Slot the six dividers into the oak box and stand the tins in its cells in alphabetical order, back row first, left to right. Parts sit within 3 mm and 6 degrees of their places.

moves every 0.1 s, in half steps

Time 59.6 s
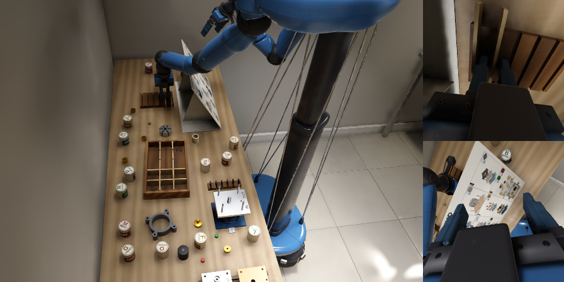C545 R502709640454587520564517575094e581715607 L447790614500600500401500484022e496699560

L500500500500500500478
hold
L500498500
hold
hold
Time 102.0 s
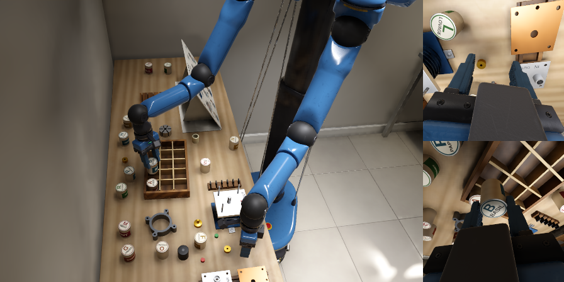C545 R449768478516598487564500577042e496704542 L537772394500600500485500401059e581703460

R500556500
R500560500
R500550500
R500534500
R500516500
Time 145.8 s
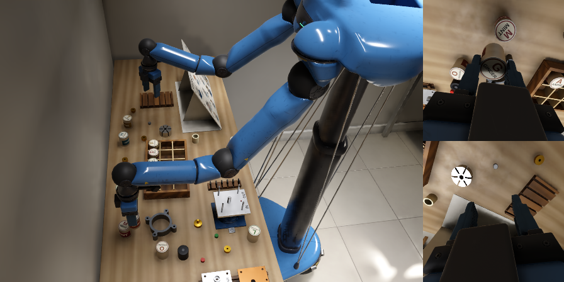C545 R438750570500600500423500564059e517705562 L440766414500600500485500599042e518713435

L500500507
hold
L500500500
B500499501
B500494508
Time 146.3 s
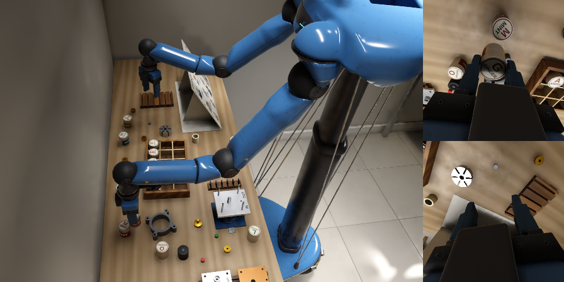C545 R438750569500600500423500563059e517705562 L441766415500600500485500599042e518714435

B501486523
B503476539
B504468551
B504463560
B505460565
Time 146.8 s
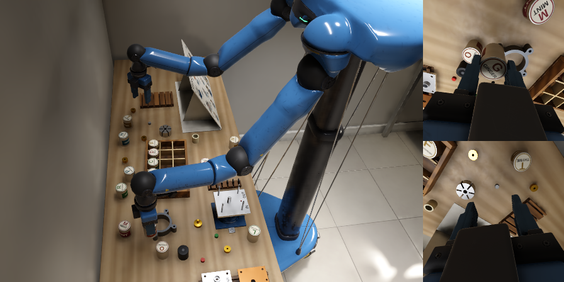C545 R427750556500600500412500548059e507705563 L458766405500600500467500594042e529714438

B505460565
B504463561
B504469552
B503477540
B501486524
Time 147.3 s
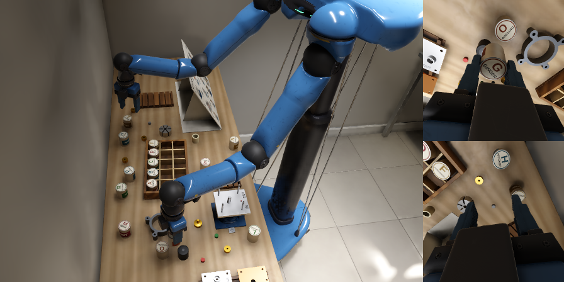C545 R418750540500600500405500530059e494705561 L478766398500600500449500586042e542714444

hold
hold
R497512493498512503500 L498500522500496500500 B500500500
R489528491497524505500 L491500551500492500500
R484542492493536507500 L484500577500490500500
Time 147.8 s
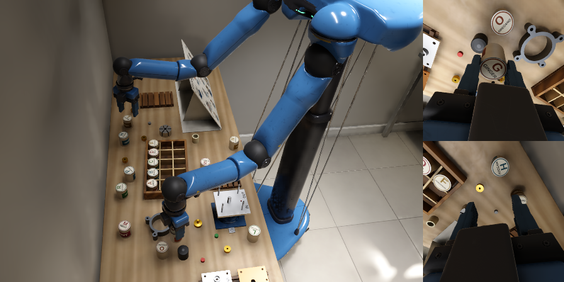C545 R416754537497600499409498541059e494705561 L478766405500600500445500584042e544715448

R479552489491546511500 L478500595500486500500
R478558486491550511500 L478502602500486500500
R479556484489548510500 L478502602502486501500
R479552484487546509500 L478502602502484501500
R481548485487542509500 L480504601500484500500
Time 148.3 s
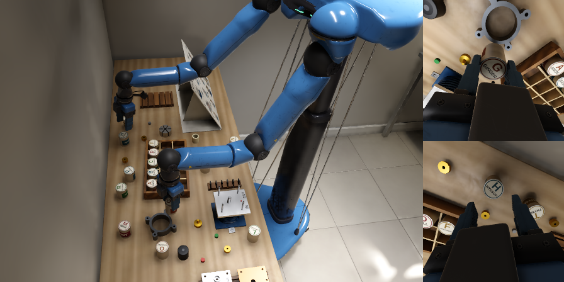C545 R410770534487599492437498578059e494705561 L471767433500600499434500575042e545720460

R484540488490534508500 L479502603500484500500
R488528492492526505500 L478502602503486499500
R494514498495514504500 L479502600503486499500
L479500593502486501500
L483500575502490501500
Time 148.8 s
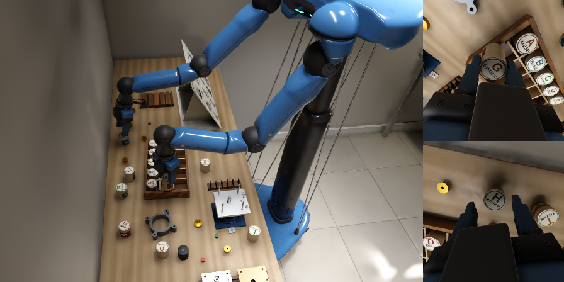C545 R408775532482598490450500587059e494705561 L465767460500600500424500565042e544720470

R501498498 L491500551500492500500
L496500526
hold
L500500500502500501500
hold
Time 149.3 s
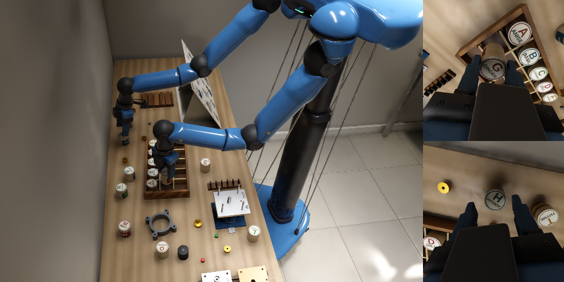C545 R408775532482598490450500587059e494705561 L464768465500600500422500563042e543720473

hold
hold
R499512502500502500500 L499518502
R498526503500506500500 L498540503500502500500
R497532501 L499556502
R497534501500502500500 L500560500
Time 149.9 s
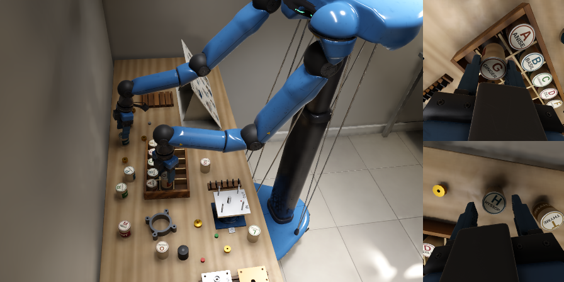C545 R408780532482598491452500588059e493704561 L464776466500600500423500563042e543720473

R500530500 L501550498
R500522500 L503536499
R500510500 L502518501
hold
L500500500
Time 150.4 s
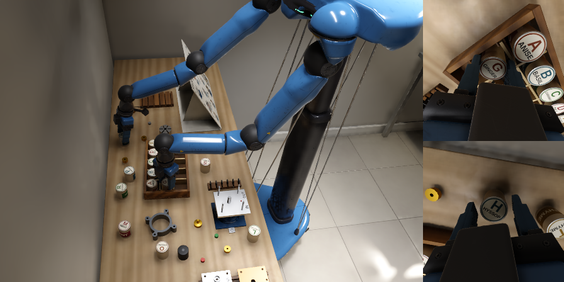C545 R408785532482598491453500588059e490701560 L464784466500600500423500563042e543720473

R500500500500500500474
hold
hold
hold
hold
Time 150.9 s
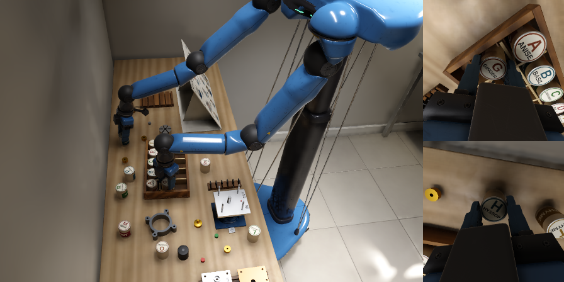C545 R407786532482598491453500588043e490701560 L464784466500600500423500563042e543720473

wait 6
R499498497
hold
hold
hold
R499476502 L500500500500500500517
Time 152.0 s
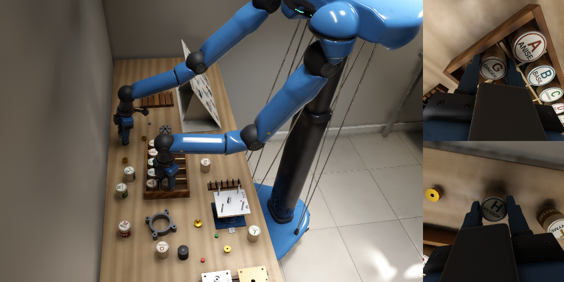C545 R407785532482598491453500588042e490701560 L464784466500600500423500563042e543720473

R500450500
R502428501
R503416495
R509424475499498497500
R521438452499494497500 L500496500
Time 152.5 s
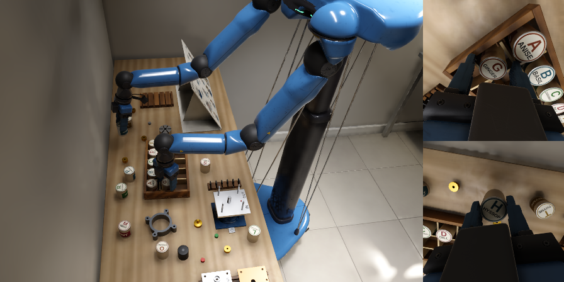C545 R408767530482598490452500588042e495705560 L464784466500600500423500563059e543720473

R537454434500488500500 L500476500
R555468426500486500500 L500456496
R564480425500486500500 L500450474500496500500
R572490427501484498500 L501456446500492500500
R573498430501484498500 L518476426500484500500
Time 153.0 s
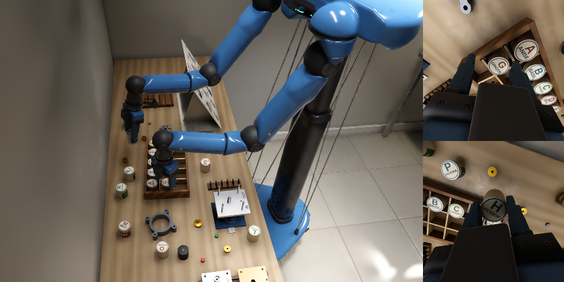C545 R425759508484598489440500580042e503710553 L464773458499600500420499560059e543720470

R573504430500486500500 L538496415500476500500
R579510436498486499500 L550504411498472499500
R583514444498484499500 L551502412498470499500
R584516447500484500500 L558502416500470500500
R580516445500486500500 L564502422500470500500
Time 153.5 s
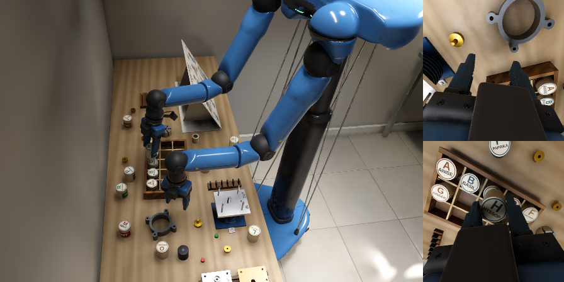C545 R448762491486598486429500570042e516716550 L479774433500600501406499535059e551723464

R575516441500486500500 L573502430498470499500
R565516442498486499500 L581502440498468499500
R549518453498490499500 L585504445500466500500
R532516468500494500500 L588504447500468500500
R517508485 L589502453498468499500
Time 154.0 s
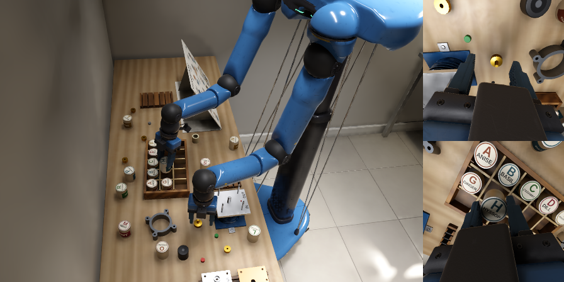C545 R462767479487598485423500564042e523718546 L502775417499600500400499505059e565727463

R505502496 L591502461498468499500
L595502473498470499500
L600504485499470497500
L603504495501470498500
L603502499500472500500
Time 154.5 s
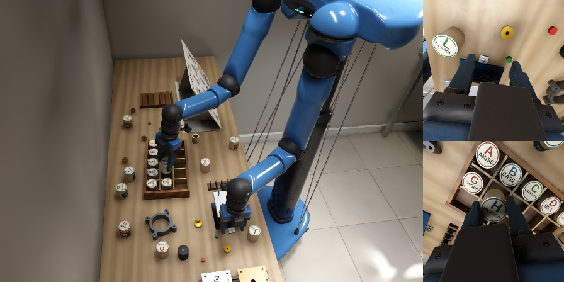C545 R462767479487598485423500564042e523718546 L530776412499600500403500475059e579730470

L599502501498474499500
L589502505498478499500
L566502516499486497500
L542502524499492497500
L518500516
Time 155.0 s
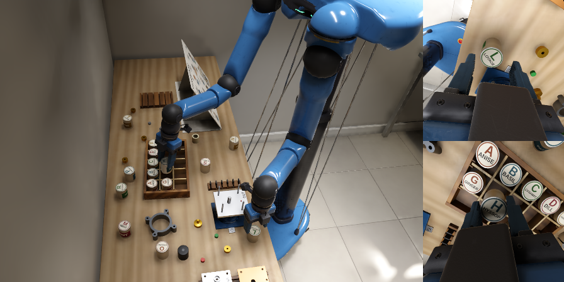C545 R462767479487598485423500564042e523718546 L548776415500600500408500461059e589730482

L504500505
hold
L500500500
hold
hold
hold
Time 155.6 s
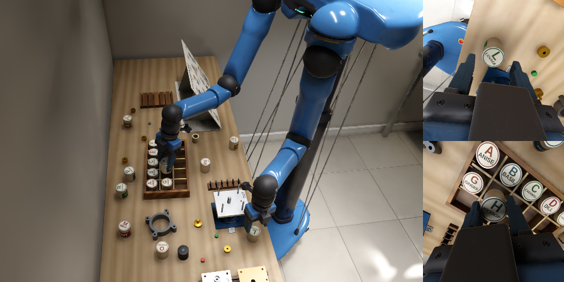C545 R462767479487598485423500564042e523718546 L548776415500600500408500461059e589730483

L502500501
L503500499
hold
hold
hold
R501518503 L499512502
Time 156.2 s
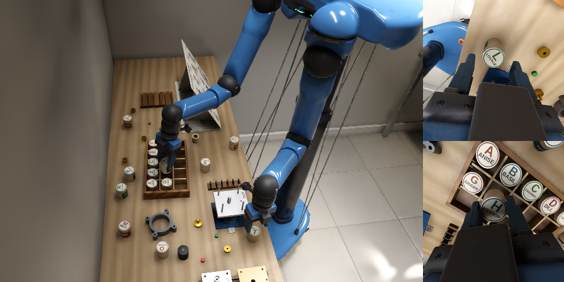C545 R462767479487598485423500564042e523718546 L548776415500600499408500461059e589730483

R500540504500502500500 L499524502
R501556503 L500532500
R500562500 L500536500
R501552498 L500530500
R501534498 L500522500
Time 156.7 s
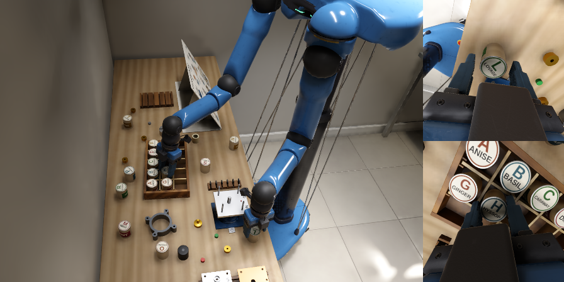C545 R462782479487598485423500564042e523718546 L548785415500600500408500461059e590730484

R502516501
L500502500
hold
R500500500 L500498500502500501474
hold
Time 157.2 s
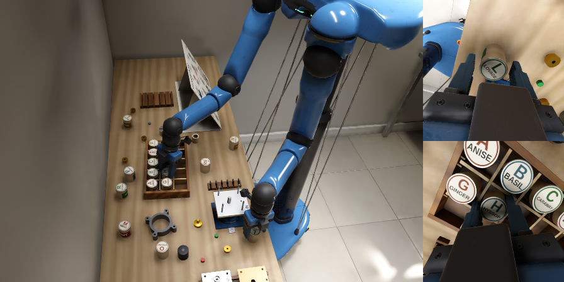C545 R462783479487598485423500564042e524718546 L548786415500600500408500461059e590730484

L500500500
hold
hold
hold
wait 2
R500500500497502501517 L500474500
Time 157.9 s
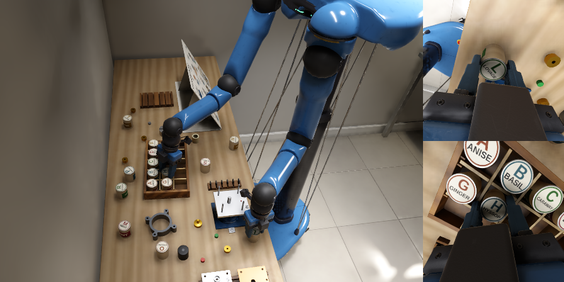C545 R462783479487598485423500564042e523718546 L548786415500600500408500461042e589730484

L498444499
R500500500500500500500 L496420495
L489410491
L461434473500502500500
R500496500 L427468458500506500500
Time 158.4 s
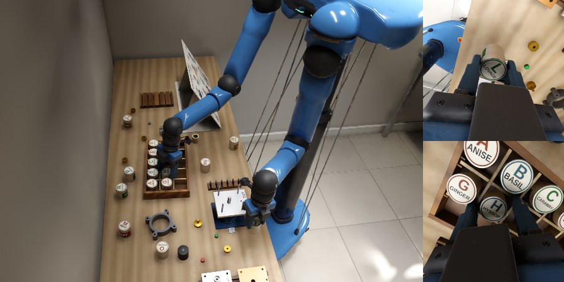C545 R462783479487598484424500565059e524718547 L544767412500600500408499461042e586730477

R500478500 L403490469500514500500
R502458504 L393498489500520500500
R518444521498500503500 L391500507500522500500
R535438541494500506500 L394500520499524502500
R550444556491500506500 L398498534499526502500
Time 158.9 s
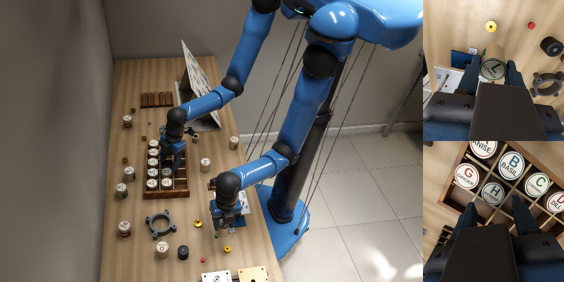C545 R466772483484597482424499565059e529723552 L515766410501600500402501479042e571728463

R556456564492500509500 L403498545501528503500
R560464566492500509500 L417500563501528503500
R561466568490500508500 L436502582502528501500
R561466568490500508500 L451502595500528500500
R561466568492500509500 L461502603500526500500
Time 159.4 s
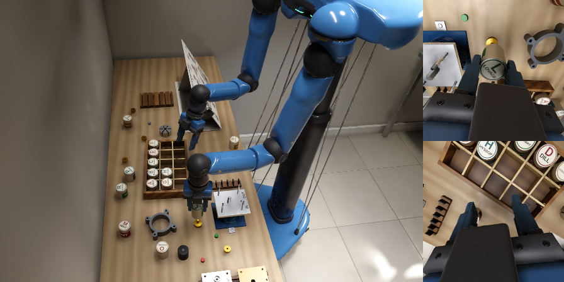C545 R480762500477594474424499565059e548730573 L495766426501600500400501503042e563727465

R560466569492500509500 L466500606502524501500
R561466568492500509500 L467500604502526501500
R559468564492500509500 L463502602502526501500
R552472559492500509500 L458500599502526501500
R541476547493500507500 L450494596502526501500
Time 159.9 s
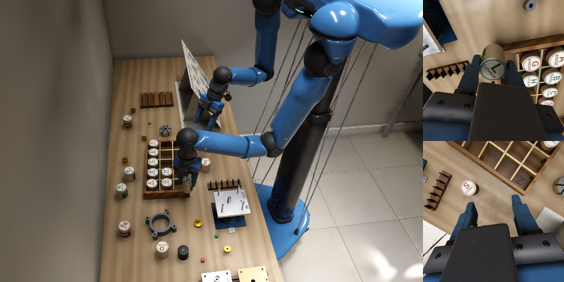C545 R498751520468588466424497565059e568728594 L484767458500600500405500530042e560727472

R529482533495500504500 L444488592502528501500
R515492517 L439486589500528500500
L436488585500528500500
L436498582502528501500
L439510577502526501500
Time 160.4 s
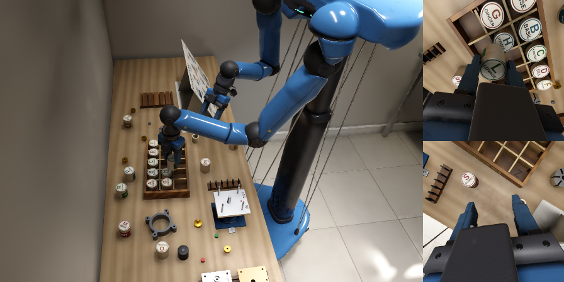C545 R502749524466587464424497565059e573726600 L467764483500600500416501554042e545721479

L457516563502520501500
L480514546502512501500
L494508525
hold
hold
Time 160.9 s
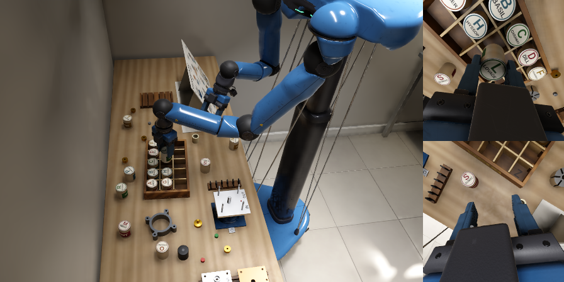C545 R502749524466587464424497565059e573726600 L461767494500600500422500563042e539718483

hold
hold
L500500500
L500500500
L500500500
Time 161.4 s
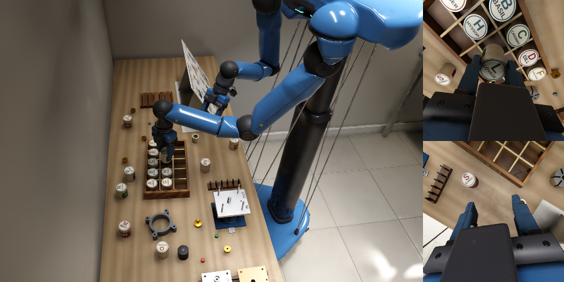C545 R502749524466587464424497565059e573726600 L461768493500600500422500562042e539718483

hold
L498500499500502500500
hold
L500498500
L502510501
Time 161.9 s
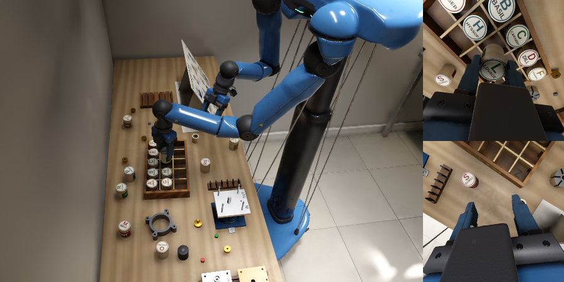C545 R502749524466587464424497565059e573726600 L460768493500600500422500563042e539718483

L502530501500502500500
L502548501
L500558500
L500556500
L500544500
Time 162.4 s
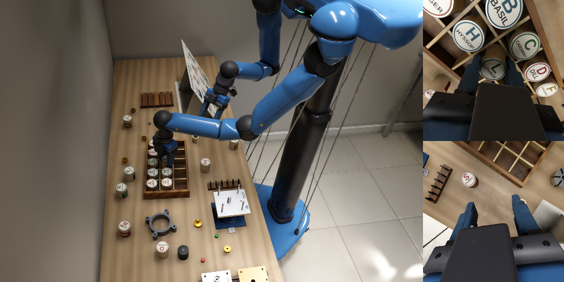C545 R502749524466587464424497565059e573726600 L461782493501600500423500564042e539718483

L501526498
hold
L500500500499500502500
hold
L500502500
L500502500500500500517
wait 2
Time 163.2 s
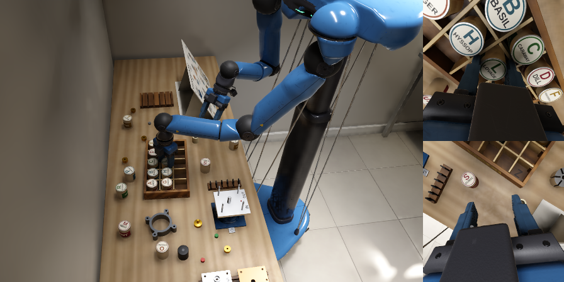C545 R502749524466587464424497565059e573726600 L461784493500600500423500564042e539718483

hold
hold
hold
hold
hold
L500488500
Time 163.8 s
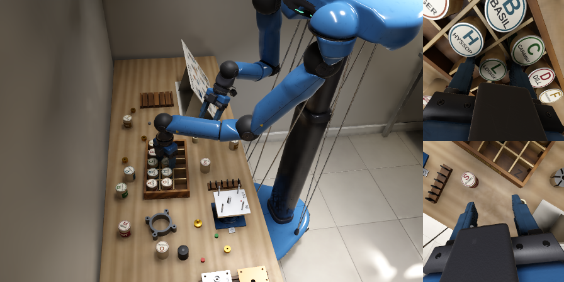C545 R502749524466587464424497565059e573726600 L461784493500600500423500564059e540718483

L500468500
L503454488
L508450469
L512460458
L512480458
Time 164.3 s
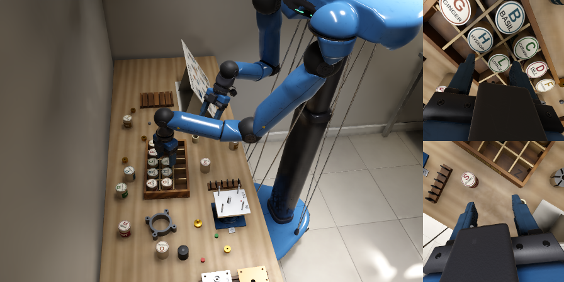C545 R502749524466587464424497565059e573726600 L462773488499600500423500564059e542719480

L508494469
L502498485
hold
L499500502
hold
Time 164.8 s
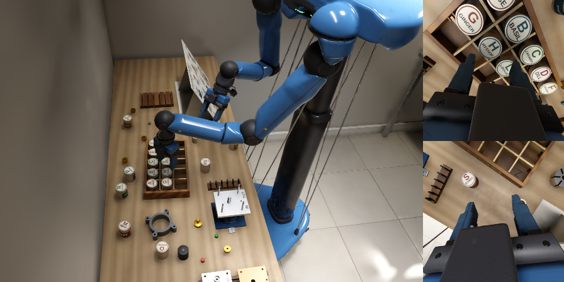C545 R502749524466587464424497565059e573726600 L463773483500600500423500564059e543720479

hold
hold
B500501493
B500503479
B499506465
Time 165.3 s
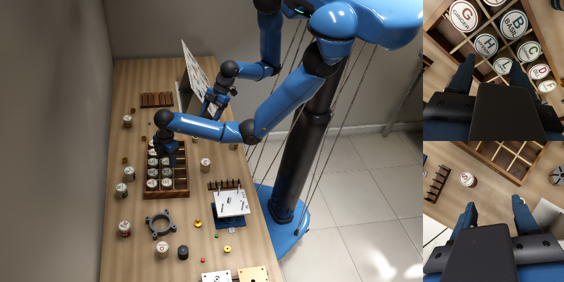C545 R502749526465587465426497567059e575726600 L462773487500600500425500566059e541720480

B499508453
B499509443
B500510435
B499511431
L500500500 B499511429
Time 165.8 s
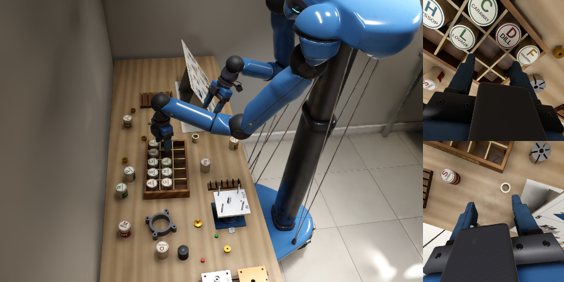C545 R504749541458587474443497582059e592726596 L456773511500600500442500581059e532720487

B499511431
B500510436
B500509444
B499507454
B499505467
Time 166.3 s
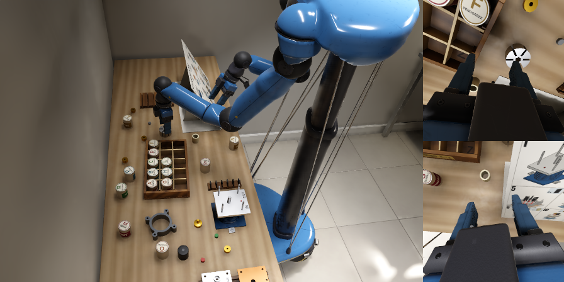C545 R510749555453587484464497593059e608726589 L456773538500600500462500592059e524720496

B500503481
hold
hold
hold
hold
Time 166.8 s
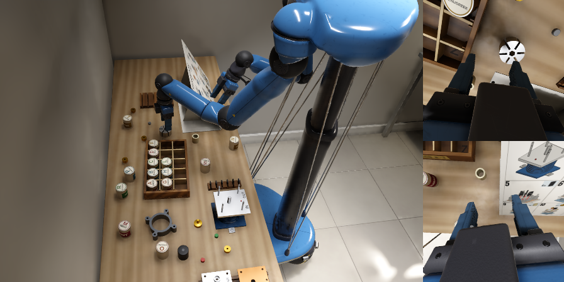C545 R510749557453587486467497594059e610726587 L456773541500600500465500594059e523720498

hold
R510508492497510493500 L496500476
R519520481492522486500 L490500449
R525530471489534481500 L485502424
R531536466487542475500 L481502407
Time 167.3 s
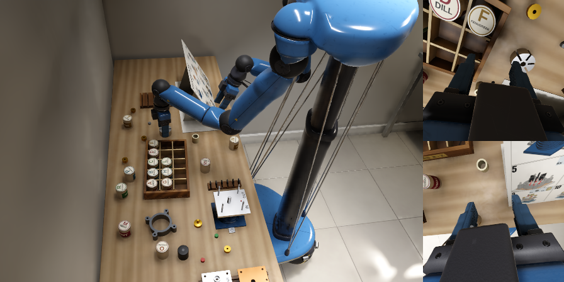C545 R515754552461591489486506599059e608726590 L454773528500600500465500594059e524722493

R534540462487548473500 L479504399
R536542462487550473500 L479502399500498500500
R538542463491552473500 L479502399
R538540463493552474500 L479502399
R536540462496552473500 L479502399
